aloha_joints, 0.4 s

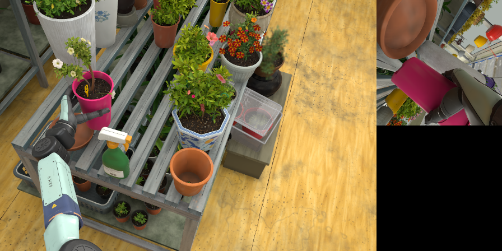R joints 2 74 -47 50 -60 35 25, 704 -471 162, -33 -94 -6, 94 -33 -7, 96, tips 17 -9 124, 22 103 125, 5 101 125, -12 101 122, -28 105 101. Camera 172 61 1053, 22 -55 -81, -88 -48 8
[0.043, 1.300, -0.823, 0.869, -1.053, 0.619, 0.432, 1.00, 0.017, -0.009, 0.124, 0.022, 0.103, 0.125, 0.005, 0.101, 0.125, -0.012, 0.101, 0.122, -0.028, 0.105, 0.101]

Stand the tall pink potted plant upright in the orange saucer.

[-0.062, 1.296, -0.890, 0.925, -1.196, 0.421, 0.596, 0.84, 0.011, 0.029, 0.126, 0.021, 0.082, 0.128, 0.005, 0.083, 0.125, -0.012, 0.092, 0.123, -0.028, 0.104, 0.101]
